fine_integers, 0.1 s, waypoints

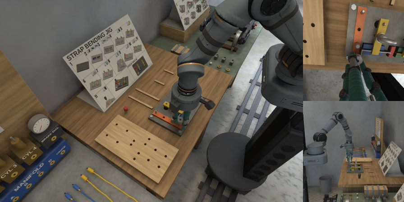R 414 310 70, -1 0 -100, 62 -79 0, 31. Base. Camera 355 756 741, 25 -58 -77, -93 -37 -2
41353,30970,6969,-29688,-10247,135,3068,0,0,0

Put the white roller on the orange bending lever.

41354,30971,6868,-29688,-10249,135,2415,8,68,1
